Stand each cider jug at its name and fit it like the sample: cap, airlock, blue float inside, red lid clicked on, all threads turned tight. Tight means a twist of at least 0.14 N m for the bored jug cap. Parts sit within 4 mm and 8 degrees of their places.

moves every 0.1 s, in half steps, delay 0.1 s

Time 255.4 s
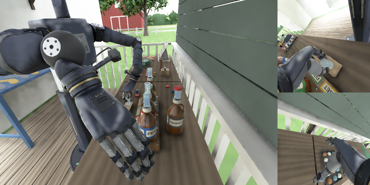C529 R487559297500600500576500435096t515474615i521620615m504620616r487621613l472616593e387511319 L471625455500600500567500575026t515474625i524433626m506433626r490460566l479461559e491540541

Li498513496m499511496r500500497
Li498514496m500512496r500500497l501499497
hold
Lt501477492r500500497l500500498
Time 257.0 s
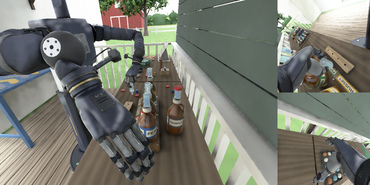C529 R487559297500600500576500435096t515474615i521620615m504620616r487621613l472616593e387511319 L483591449500600499548500588023t515471624i524432625m506432625r490458556l478458551e493524545

L565406464500462500500
L569408463500460500500
L574416459500456500500e517456471
L575432458500456500500e515458470
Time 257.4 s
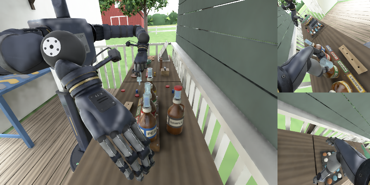C529 R487559297500600500576500435096t515474615i521620615m504620616r487621613l472616593e387511319 L497569441500600500521500598023t515471624i524432625m506432625r490458556l478458551e496515543

L557474467500468500500
L533510480500480500500
L517518492500490497500
L506510500
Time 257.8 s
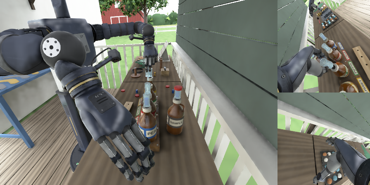C529 R487559297500600500576500435096t515474615i521620615m504620616r487621613l472616593e387511319 L510562434499600500495500600023t515471624i524432625m506432625r490458556l478458551e498510536

L499504501500500500500
hold
hold
hold
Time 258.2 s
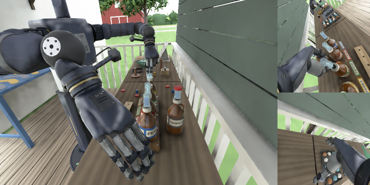C529 R487559297500600500576500435096t515474615i521620615m504620616r487621613l472616593e387511319 L511564433500600500494500600023t515471624i524432625m506432625r490458556l478458551e499511536

hold
L500502503499500499500
L498504504496500498500
L497506503496500498500
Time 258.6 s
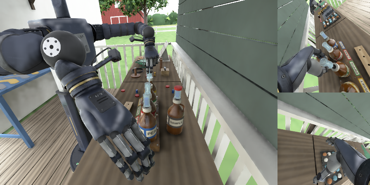C529 R487559297500600500576500435096t515474615i521620615m504620616r487621613l472616593e387511319 L511564434500600499494501600023t515471624i524432625m506432625r490458556l478458551e498511536

L499506501
L500508503499500499500
L500510503
L499510501
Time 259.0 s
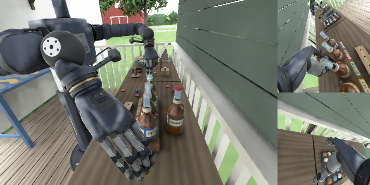C529 R487559297500600500576500435096t515474615i521620615m504620616r487621613l472616593e387511319 L510566434501600497494503600023t515471624i524432625m506432625r490458556l478458551e498512538

L500510500499500501500
L500510500
L500510500
L500510500
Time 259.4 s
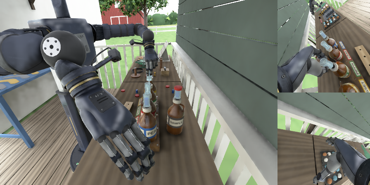C529 R487559297500600500576500435096t515474615i521620615m504620616r487621613l472616593e387511319 L510568434501600496494504600023t515471624i524432625m506432625r490458556l478458551e498513538

L500512500
L500512500
L500510500
L500510500
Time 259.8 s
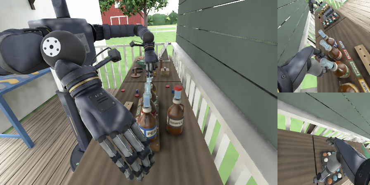C529 R487559297500600500576500435096t515474615i521620615m504620616r487621613l472616593e387511319 L510571434501600497494503600023t515471624i524432625m506432625r490458556l478458551e498515538

L500512500
L499512501
L499510501
L500510500
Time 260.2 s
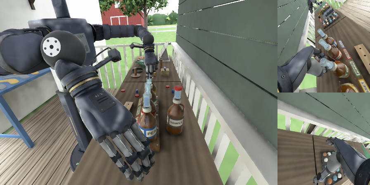C529 R487559297500600500576500435096t515474615i521620615m504620616r487621613l472616593e387511319 L510573434501600496494504600023t515471624i524432625m506432625r490458556l478458551e498516538

L500510500
hold
L499498501
hold
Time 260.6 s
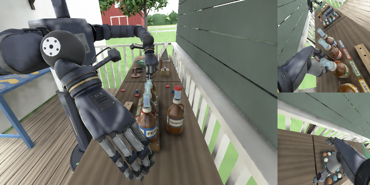C529 R487559297500600500576500435096t515474615i521620615m504620616r487621613l472616593e387511319 L510574434501600496494504600023t515471624i524432625m506432625r490458556l478458551e498516538

hold
L500500500
hold
hold
Lt501488497i499507498m500506498
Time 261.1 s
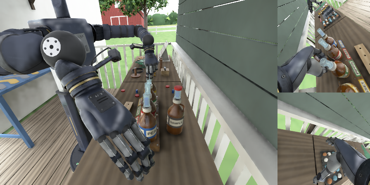C529 R487559297500600500576500435096t515474615i521620615m504620616r487621613l472616593e387511319 L510574434501600497494504600023t515471624i524432625m506432625r490458556l478458551e498516538

Lt500501500i500501500m500501500
Lt500501500i500498500m500499500
Lt500502500i500497500m500497500
Lt500502500i500496500m500496500
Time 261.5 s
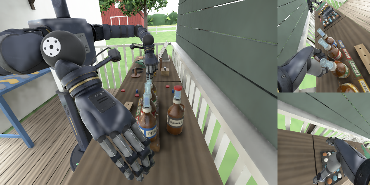C529 R487559297500600500576500435096t515474615i521620615m504620616r487621613l472616593e387511319 L510574434501600497494504600027t515474624i524431625m506431625r490458556l478458551e498516538

Lt500507500i500495500m500494500r500501502l500501501
Lt500506500i500497500m500496500r500503503l500500503
Li500499500m500499500r500501506l500501504
Lr500501504
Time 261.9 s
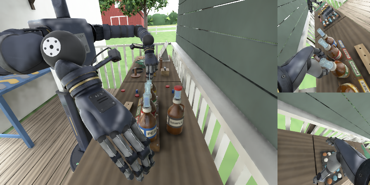C529 R487559297500600500576500435096t515474615i521620615m504620616r487621613l472616593e387511319 L510574434501600497494504600038t515479624i524426625m506425625r490460559l478459553e498516538

Lr500501503l501502504
L500490500m500499500r500500502
L500470500m500499500r500500502l501501503
L497452514r500500502
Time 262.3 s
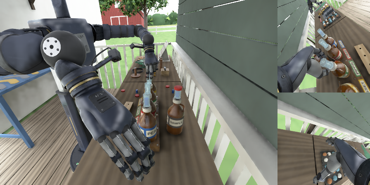C529 R487559297500600500576500435096t515474615i521620615m504620616r487621613l472616593e387511319 L510572434501600497494503600039t515480624i524426625m506426625r490460563l479461558e498516538

L489442538500504500500r500500502l500500502
L479456566501506499500t500496500i500505500m500505500r500499502l500500501
L471486595501508499500
L467514609501510501500t500496500m500505500
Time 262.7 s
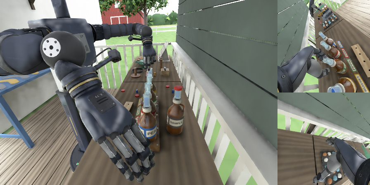C529 R487559297500600500576500435096t515474615i521620615m504620616r487621613l472616593e387511319 L507562444502600497497503600035t515478624i524429625m506428625r490460566l479461560e494512546

L466532610501512501500t501490498i499504499m500504499r500500499l500500499
L467544606501512501500t500499500i500501500m500501500r499500500l501500500
L469552602501510501500t501493499i500504500m500504499r500500499l500500499
L469556599501510501500t500504501i501499500m500499500r500500501l500500501
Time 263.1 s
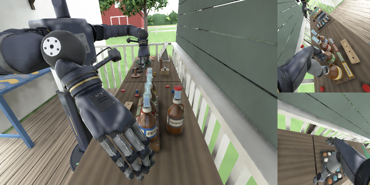C529 R487559297500600500576500435096t515474615i521620615m504620616r487621613l472616593e387511319 L500570469501600497505503600025t515472623i523432625m506432625r490460566l479461559e478515566

L469562596503510500500m500499501
L472568594503508500500i500497500m500498501
L474574589501508501500
L477580584501508501500
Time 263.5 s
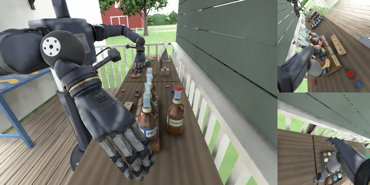C529 R487559297500600500576500435096t515474615i521620615m504620616r487621613l472616593e387511319 L493584490501600498512502599028t515475624i524431625m506431625r490460566l479461560e461514578

L477584578503508500500
L479592571503508500500
L482598563501506499500
L487604548501506499500
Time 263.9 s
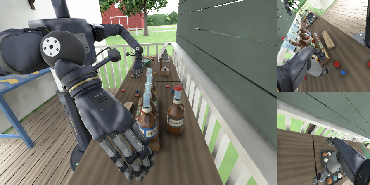C529 R487559297500600500576500435096t515474615i521620615m504620616r487621613l472616593e387511319 L488604507500600499517501598029t515475624i524431625m506431625r490460566l479461560e453513581

L490608534
L494596520
L497572508
L500544503e530516483
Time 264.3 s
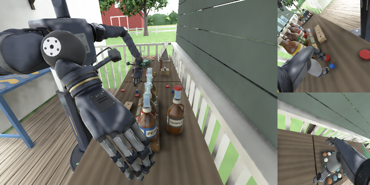C529 R487559297500600500576500435096t515474615i521620615m504620616r487621613l472616593e387511319 L486626514500600500519500598029t515475624i524431625m506431625r490460566l479461560e460518578

L500518500e517504489
L503502497e507500496
Le500500500
hold
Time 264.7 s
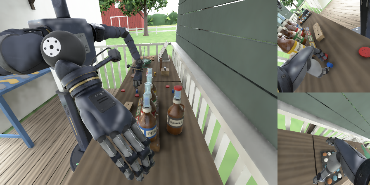C529 R487559297500600500576500435096t515474615i521620615m504620616r487621613l472616593e387511319 L486630514500600500519500598029t515475624i524431625m506431625r490460566l479461560e464520576

hold
hold
L500516500
L499532499
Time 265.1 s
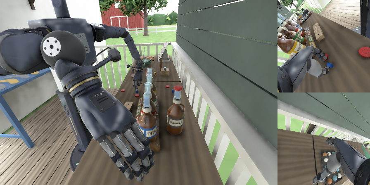C529 R487559297500600500576500435096t515474615i521620615m504620616r487621613l472616593e387511319 L486630514501600500519500598029t515475624i524431625m506431625r490460566l479461560e464520576

L499534499500502500500
L500528500
L500516500
hold
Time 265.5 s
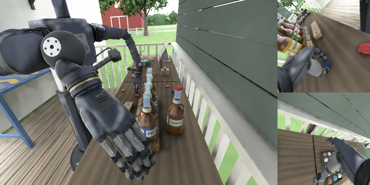C529 R487559297500600500576500435096t515474615i521620615m504620616r487621613l472616593e387511319 L486637513500600500520500598029t515475624i524431625m506431625r490460566l479461560e468524573

hold
Lt500496500i500503500m500505500
Lt500490500i500511500
Lt500490500m500505500
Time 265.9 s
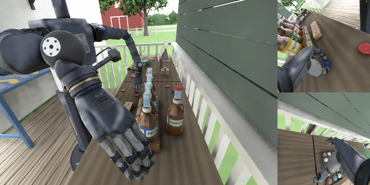C529 R487559297500600500576500435096t515474615i521620615m504620616r487621613l472616593e387511319 L486637513500600500520500598025t515473624i524433625m506434626r490460566l479461560e468525573

Lt500496500i500504500m500505500
Lt500502500m500505500
Lt501497499i499502499m500501499r500500499l500500499
Lr500500497l500500497
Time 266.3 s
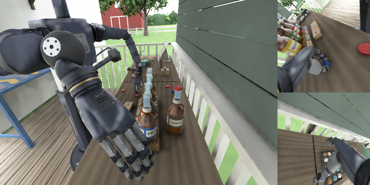C529 R487559297500600500576500435096t515474615i521620615m504620616r487621613l472616593e387511319 L486637513500600500520500598014t515469624i524439625m506439626r490460566l479461560e468525573

Lt500494499i500503500
Lt500496499m500501500r500500497l501500497
Lr500500497l501499498
Lr500499498
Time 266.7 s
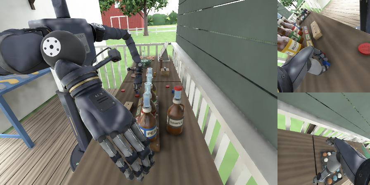C529 R487559297500600500576500435096t515474615i521620615m504620616r487621613l472616593e387511319 L486637513500600500520500598012t515467624i524440626m506438625r490460563l479461557e468525573

L500496500i499503499l500499499
L500474500
L501448499
L502418490501496501500
